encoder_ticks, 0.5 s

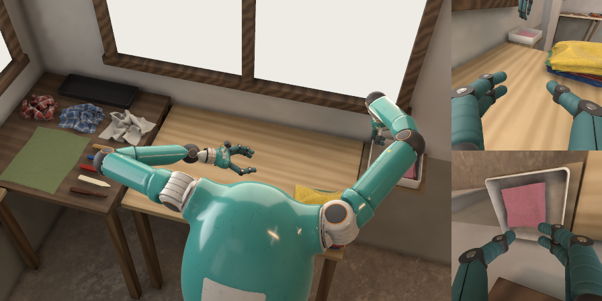R joints 119 59 -112 71 92 -72 -52, 648 -359 917, 18 -36 -92, 7 93 -35, 33, tips 0 -26 146, 12 25 147, -12 25 147. L joints 35 80 -40 129 114 -11 38, 418 119 892, 39 -86 -35, -91 -41 0, 59, tips 0 39 145, 12 -38 147, -12 -38 146. Torso joints 430. Base. Camera -818 -209 2407, 63 21 -75, 30 -95 -2
3402,2720,774,2855,3095,1225,1459,33,0,-26,146,12,25,147,-12,25,147,2445,2963,1596,3518,3349,1921,2483,59,0,39,145,12,-38,147,-12,-38,146,430,0,0,2048

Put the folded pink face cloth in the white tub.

3414,2747,785,2889,3085,1226,1468,34,0,-26,146,12,24,147,-12,24,147,2446,2963,1594,3518,3348,1921,2484,60,0,38,145,12,-38,147,-12,-38,146,430,0,0,2048
